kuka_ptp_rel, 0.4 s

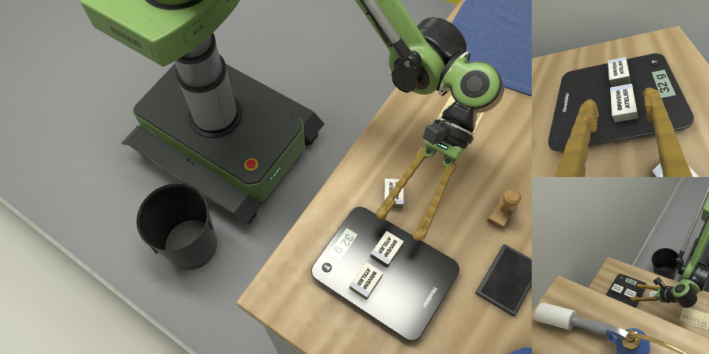R joints 6 46 131 124 -84 87, 846 -298 78, 1 -83 -55, -100 -1 0, 56. Torso joints 239. Camera 946 -671 966, -35 31 -88, 80 59 -11

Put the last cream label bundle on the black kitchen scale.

PTP_REL {A1 -5.53, A2 0.21, A3 0.63, A4 -0.14, A5 -4.61, A6 3.07}
